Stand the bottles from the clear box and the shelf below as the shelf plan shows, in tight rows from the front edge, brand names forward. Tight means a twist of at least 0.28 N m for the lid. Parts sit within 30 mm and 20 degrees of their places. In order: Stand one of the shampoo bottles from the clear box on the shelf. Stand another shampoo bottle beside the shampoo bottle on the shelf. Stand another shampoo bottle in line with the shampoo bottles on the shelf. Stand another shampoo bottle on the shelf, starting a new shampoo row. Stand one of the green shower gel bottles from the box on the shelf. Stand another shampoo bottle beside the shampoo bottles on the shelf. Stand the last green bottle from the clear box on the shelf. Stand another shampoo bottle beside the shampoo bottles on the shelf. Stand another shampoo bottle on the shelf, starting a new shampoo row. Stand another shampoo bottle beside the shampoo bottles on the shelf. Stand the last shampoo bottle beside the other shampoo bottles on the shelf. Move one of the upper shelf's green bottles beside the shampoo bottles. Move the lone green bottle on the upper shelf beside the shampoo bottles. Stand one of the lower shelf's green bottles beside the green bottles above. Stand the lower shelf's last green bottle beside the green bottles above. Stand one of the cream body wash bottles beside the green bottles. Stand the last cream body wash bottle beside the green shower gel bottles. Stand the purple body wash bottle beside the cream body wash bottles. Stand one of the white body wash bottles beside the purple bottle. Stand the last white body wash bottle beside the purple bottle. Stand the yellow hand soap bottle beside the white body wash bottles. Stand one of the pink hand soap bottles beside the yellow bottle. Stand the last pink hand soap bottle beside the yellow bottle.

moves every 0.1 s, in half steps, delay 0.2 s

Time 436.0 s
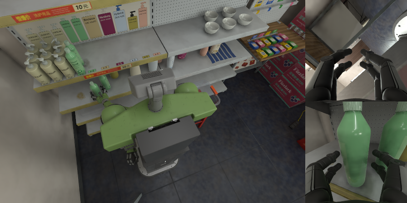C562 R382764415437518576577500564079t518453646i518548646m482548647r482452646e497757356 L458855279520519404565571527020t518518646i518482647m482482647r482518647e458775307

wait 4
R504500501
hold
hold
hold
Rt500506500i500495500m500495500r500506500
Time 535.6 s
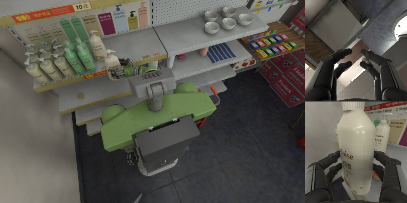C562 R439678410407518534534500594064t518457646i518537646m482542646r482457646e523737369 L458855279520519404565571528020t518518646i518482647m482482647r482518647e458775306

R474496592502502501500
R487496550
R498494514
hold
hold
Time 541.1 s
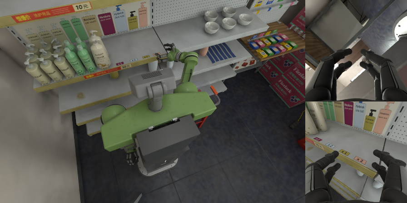C562 R525690450434537565566487574084t518450646i518550646m482550646r482449647e555735375 L458855279520519404565571528020t518518646i518482647m482482647r482518647e458775306

R624552511491512501500
R624556513492514506500
R621560516493516508500
R617566521493518510500
R608574529495518511500
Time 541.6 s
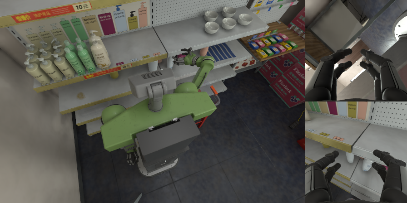C562 R557704454440539570574494567084t518450646i518550646m482550646r482449647e563737371 L458855279520519404565571528020t518518646i518482647m482482647r482518647e458775306

R600582537495520511500
R590588549495520511500
R579590558495518509500
R564592570496518505500
R553594581498516501500
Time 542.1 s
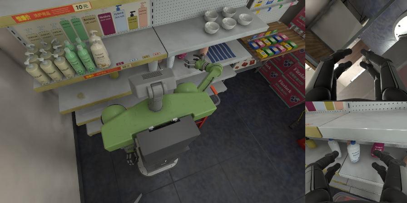C562 R583725465447537577584506555084t518450646i518550646m482550646r482449647e569743372 L458855279520519404565571528020t518518646i518482647m482482647r482518647e458775306

R541592590499514498500
R531588597501512496500
R518580604502512494500
R507574607504510493500
R497558597505508491500
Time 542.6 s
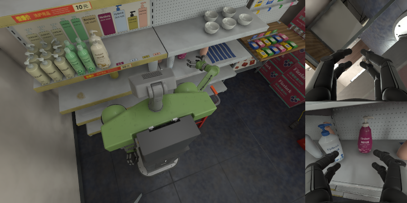C562 R593748489455538581589506546084t518450646i518550646m482550646r482449647e573748382 L458855279520519404565571528020t518518646i518482647m482482647r482518647e458775306

R494544582505508491500
R494522548
hold
hold
Re501540502
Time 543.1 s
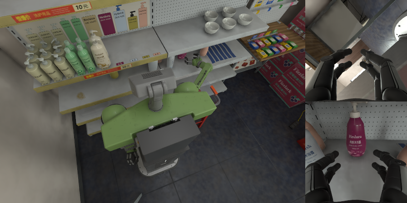C562 R593758506461538584591500542084t518450646i518550646m482550646r482449647e574747390 L458855279520519404565571528020t518518646i518482647m482482647r482518647e458775306

hold
hold
R498498499
R496496499
R496496499
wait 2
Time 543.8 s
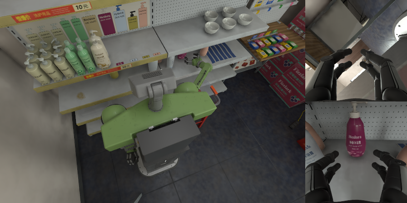C562 R592758506461538584591500542084t518450646i518550646m482550646r482449647e574748390 L458855279520519404565571528020t518518646i518482647m482482647r482518647e458775306

Rt500495500i500505500m500505500r500495500
Rt500489500i500511500m500511500r500489500
Rt500488500i500512500m500512500r500488500
hold
Ri500504500m500504500
hold
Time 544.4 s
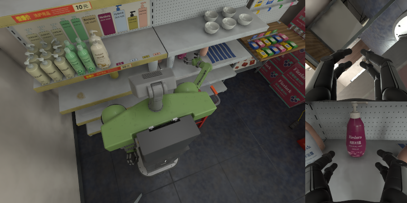C562 R592758506461538584591500542108t518438646i518562647m482562646r482438647e574748390 L458855279520519404565571528020t518518646i518482647m482482647r482518647e458775306

hold
hold
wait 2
R493498510
R482500530502500501500
R471502552
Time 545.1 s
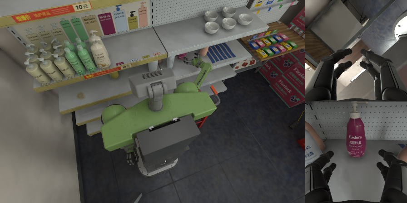C562 R592758507461538584591500542110t518437646i518563647m482563646r482437647e574747391 L458855279520519404565571528020t518518646i518482647m482482647r482518647e458775306

R467504565
R464502569
R465502567
R469502561
R473502552
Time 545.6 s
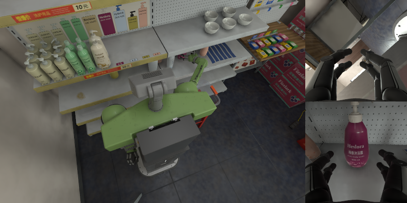C562 R584759523461537584591500542111t518437646i518563647m482563646r482437647e573742402 L458855279520519404565571528020t518518646i518482647m482482647r482518647e458775306

R479502542
R484500531
R490498518
hold
hold
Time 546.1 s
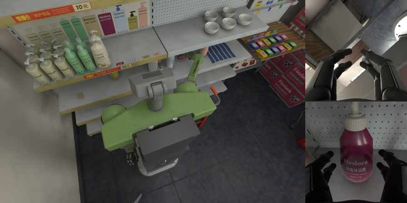C562 R579760534461537584591500542111t518437646i518563647m482563646r482437647e573737410 L458855279520519404565571528020t518518646i518482647m482482647r482518647e458775306

hold
hold
hold
R501498498
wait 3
Rt500508500i500495500m500495500r500505500
hold
Ri500495500m500495500r500505500
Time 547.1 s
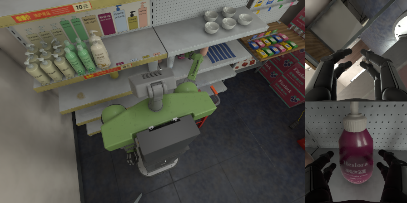C562 R579760534461537584591500542108t518439646i518562647m482562646r482438647e573737410 L458855279520519404565571528020t518518646i518482647m482482647r482518647e458775306

Rt500501500i500495500m500495500r500505500
Ri500495500m500494500r500505500
Rt500501500i500495500m500494500r500505500
Rt500502500i500495500m500499500r500505500
Rt500503500i500495500r500505500
Rt500503500i500495500r500500501
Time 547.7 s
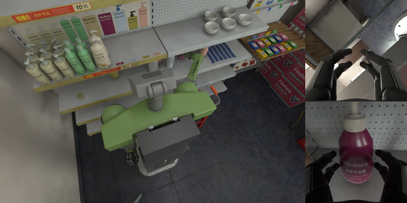C562 R579760534461537584591500542093t518445646i518554647m482555646r482446647e573737410 L458855279520519404565571528020t518518646i518482647m482482647r482518647e458775306

Rt500503500i500495500r500499500
Rt500503500i500495500
Rt500503500i500495500
Rt500503500i500495500
Ri500499500
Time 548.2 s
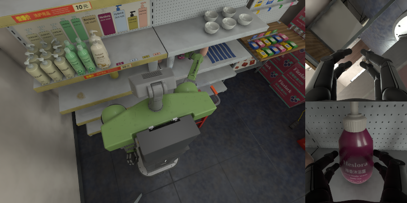C562 R579760534461537584591500542081t518450646i518546647m482556646r482446647e573737410 L458855279520519404565571528020t518518646i518482647m482482647r482518647e458775306

Rt500502500
Rt500502500
Rt500502500
hold
Rt500502500
hold
Rt500498500i500498500m500497500r500502500
Rt500509500i500481498m500480500r500520500
Rt500522498i500464493m500462497r500537496
Rt500531494i500455486m500451491r500549490
Ri500456487
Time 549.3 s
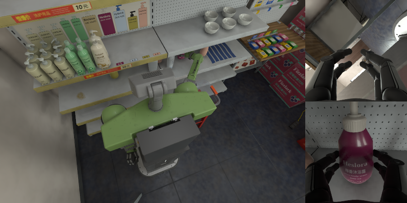C562 R579760534461537584591500542072t518455647i518543646m482553646r482447646e573737410 L458855279520519404565571528020t518518646i518482647m482482647r482518647e458775306

R499498496i500457487
hold
hold
hold
R499490496
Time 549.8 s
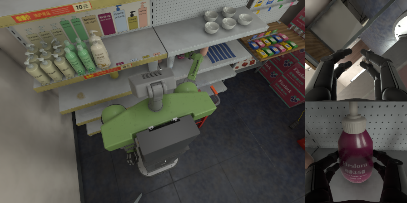C562 R579760534461537584591500542070t518456646i518542646m482552646r482448646e573737410 L458855279520519404565571528020t518518646i518482647m482482647r482518647e458775306

R503480490
R516476463
R531472432
R541476408
R543478402
R543486402
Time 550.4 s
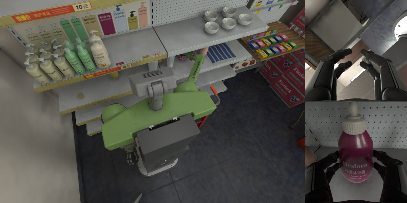C562 R583758525461538584591500542069t518456646i518542646m482552646r482448647e573742401 L458855279520519404565571528020t518518646i518482647m482482647r482518647e458775306

R542490404
R544490405
R544488405
R544488405
R544488405502500501500
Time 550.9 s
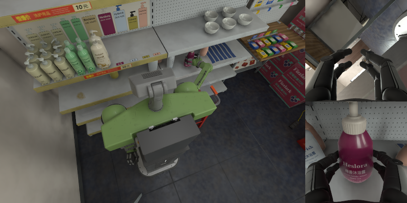C562 R595757500462538584591500541069t518456646i518542646m482552646r482448647e574749385 L459855279520519404565571528020t518518646i518482647m482482647r482518647e458775306

R548484404504502499500
R557474409507504496500
R571454417516510490500
R584436425524516484500
R587424426526522483500
